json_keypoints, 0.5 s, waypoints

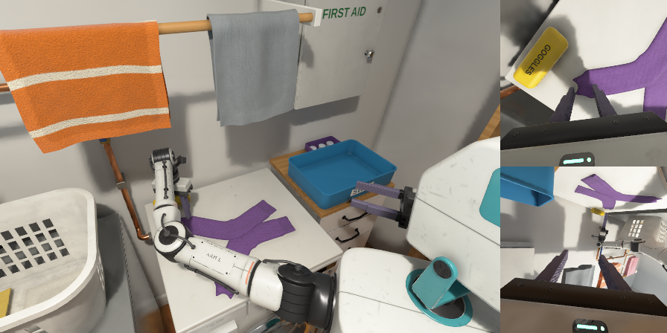R 405 106 264, 18 98 -5, -98 18 -1, 76. L 341 694 53, 1 -9 -100, 7 -99 9, 44. Base. Camera -250 248 808, 76 23 -60, 29 -96 1
{"right": {"points": [383.5, -12.2, 269.9, 452.1, 97.2, 264.1, 357.5, 114.2, 263.2]}, "left": {"points": [340.4, 704.9, 172.2, 343.6, 662.5, 55.5, 339.1, 726.5, 49.9]}, "base": [0.0, 0.0, 0.000]}

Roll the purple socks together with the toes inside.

{"right": {"points": [383.7, -11.7, 270.3, 452.3, 97.7, 264.3, 357.7, 114.7, 263.1]}, "left": {"points": [339.4, 707.0, 126.3, 342.7, 664.6, 9.6, 338.2, 728.6, 3.9]}}
